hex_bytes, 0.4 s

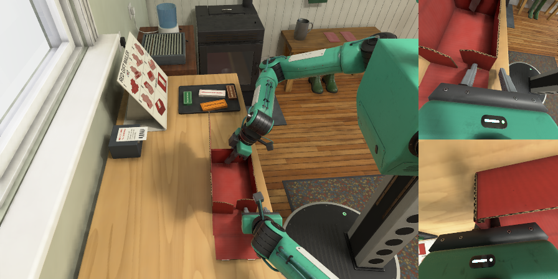R 64 814 714, -48 88 -1, 2 0 -100, 9. L 143 808 484, -1 64 77, 100 -1 1, 52. Base. Camera 836, -1 70 71, 100 1 0

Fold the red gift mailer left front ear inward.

800800800800800800FFF8C383C8E080080080086B800800800
